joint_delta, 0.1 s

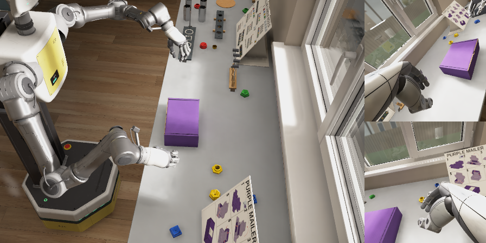R joints 19 31 3 118 46 -78 57, 650 -289 949, 18 68 -71, 96 -28 -3, 24, tips 15 31 134, 25 70 135, 7 71 135, -11 72 131. L joints 35 63 -25 123 61 -70 24, 625 280 984, 8 -4 -100, -86 50 -9, 30, tips 15 -27 134, 25 -74 135, 7 -74 135, -11 -75 131. Torso joints 692. Base. Camera 768 -1112 2056, -5 67 -74, 99 10 2

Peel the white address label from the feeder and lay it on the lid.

R468507485551419516486501t500500500i500500500m500500500r500500500 L500500500501499499501501t500500500i500500500m500500500r500501500 B500500500
